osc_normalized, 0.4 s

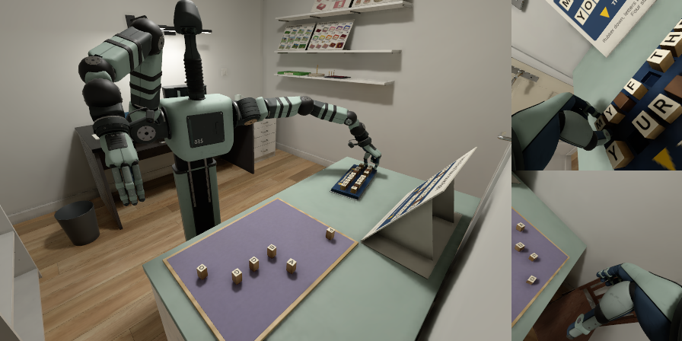R 483 -291 303, 0 0 -100, 100 0 0, 81, tips 13 -10 103, 18 89 104, 3 90 105, -11 90 102. L 373 747 38, -2 4 -100, -93 -38 0, 11, tips 14 -23 104, 14 -55 106, 6 -38 53, -8 -36 47. Base. Camera 992 -297 561, -77 46 -45, 52 86 -1

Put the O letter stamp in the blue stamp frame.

[0.000, 0.000, 0.000, 0.000, 0.000, 0.000, -1.00, 0.000, 0.000, 0.000, 0.000, 0.000, 0.000, 0.000, 0.000, 0.000, 0.000, 0.000, 0.000, 0.028, -0.147, 0.202, 0.001, 0.000, -0.063, 0.59, -0.007, 0.018, 0.000, -0.006, -0.021, 0.000, 0.000, 0.007, 0.035, 0.000, 0.008, 0.030, 0.000, 0.000, 0.000]
